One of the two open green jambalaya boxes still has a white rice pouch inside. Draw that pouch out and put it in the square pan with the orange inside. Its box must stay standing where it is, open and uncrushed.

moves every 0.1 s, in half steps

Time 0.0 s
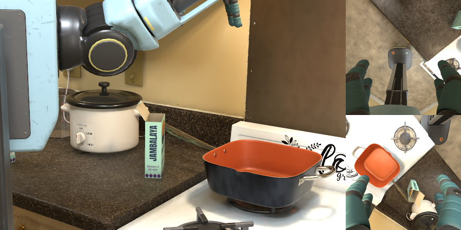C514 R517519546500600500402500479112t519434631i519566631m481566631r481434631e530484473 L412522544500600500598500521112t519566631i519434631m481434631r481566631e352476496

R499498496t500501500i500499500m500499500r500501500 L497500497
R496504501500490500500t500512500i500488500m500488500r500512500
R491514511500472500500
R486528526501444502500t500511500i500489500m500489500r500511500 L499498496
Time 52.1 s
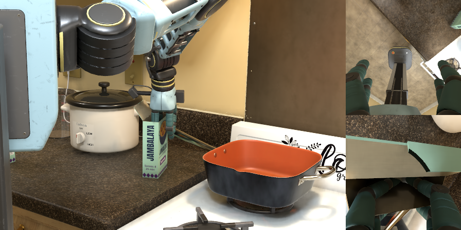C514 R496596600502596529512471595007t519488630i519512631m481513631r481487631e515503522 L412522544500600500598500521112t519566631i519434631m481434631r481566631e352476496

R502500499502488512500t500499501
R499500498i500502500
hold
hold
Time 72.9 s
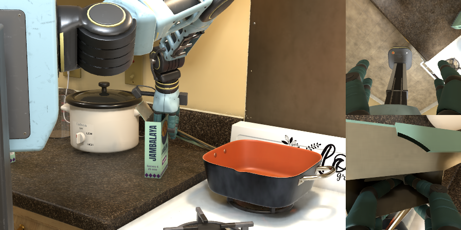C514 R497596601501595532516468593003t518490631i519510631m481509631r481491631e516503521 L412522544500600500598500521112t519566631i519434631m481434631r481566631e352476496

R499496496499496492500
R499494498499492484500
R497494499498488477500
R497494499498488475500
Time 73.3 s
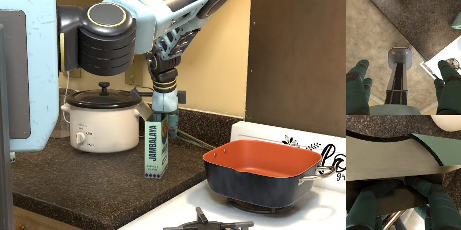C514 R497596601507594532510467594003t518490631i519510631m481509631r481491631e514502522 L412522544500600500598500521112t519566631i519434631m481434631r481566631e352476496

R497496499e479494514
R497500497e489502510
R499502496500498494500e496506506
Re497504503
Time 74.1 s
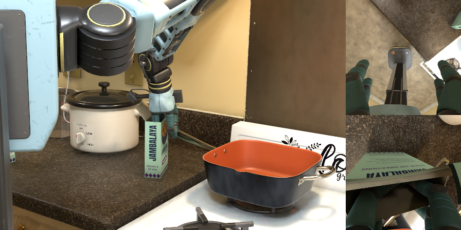C514 R497596601515594531513467594003t518490631i519509631m481509631r481491631e510500524 L412522544500600500598500521112t519566631i519434631m481434631r481566631e352476496

R497498497
R493498498
R491498499
R493498498500498500500i500501501
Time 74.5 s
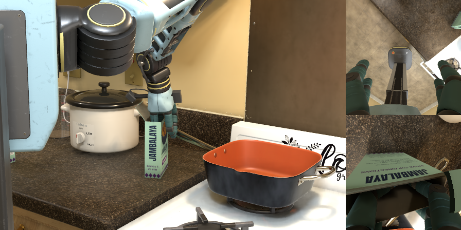C514 R497596601515594530515467593002t518490631i519509631m481509631r481491631e509500524 L412522544500600500598500521112t519566631i519434631m481434631r481566631e352476496

R497498499500488500500
R502498499500478500500
R504500499500480500500
R501502497i500500499
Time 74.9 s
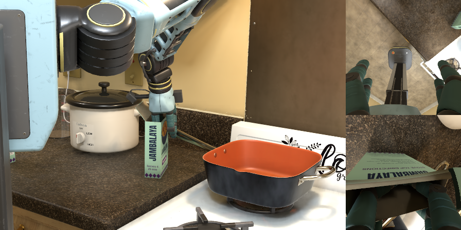C514 R497596601513594531506468594004t518490631i519510632m481509631r481491631e511501524 L412522544500600500598500521112t519566631i519434631m481434631r481566631e352476496

hold
hold
R497498497502506499500
R499496496502514499500
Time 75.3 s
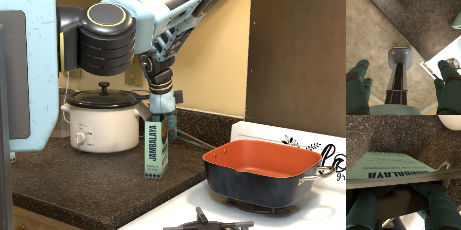C514 R497597601513594532506467594003t518490631i519509631m481509631r481491631e511501523 L412522544500600500598500521112t519566631i519434631m481434631r481566631e352476496

R499496496
Ri500500501
R499498496
hold
hold
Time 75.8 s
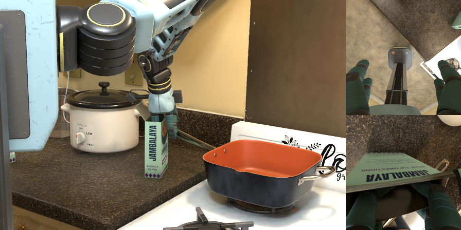C514 R497596601514594531511467594003t518490631i519509632m481509631r481491631e510500524 L412522544500600500598500521112t519566631i519434631m481434631r481566631e352476496

Rt500505500i500494500m500495500r500505500
hold
Rt500505500i500494500m500494500r500506500
Rt500506499i500491498m500494499r500506499
Rt500504498i500491496m500494497r500506497
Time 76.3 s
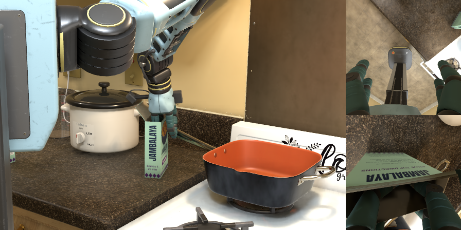C514 R497596601514594531511467594000t518493632i519509634m481506632r481494632e510500524 L412522544500600500598500521112t519566631i519434631m481434631r481566631e352476496

Rt500513493i500478488m500482490r500518490
Rt500520489i500467480m500471482r500529482
Rt500524486i500464475m500468478r500532478
hold
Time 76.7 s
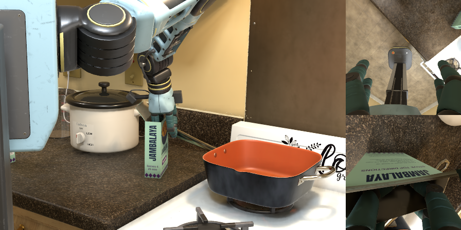C514 R497596601514594531511467594000t518493632i519508633m481505631r481495631e510500524 L412522544500600500598500521112t519566631i519434631m481434631r481566631e352476496

hold
hold
hold
hold
hold
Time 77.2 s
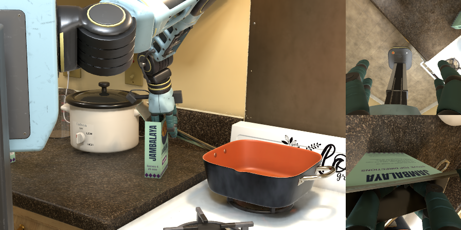C514 R497596601514594531511467594000t518495631i519507633m481505631r481495631e510500524 L412522544500600500598500521112t519566631i519434631m481434631r481566631e352476496

hold
Rt501521488
hold
Ri500465476
hold
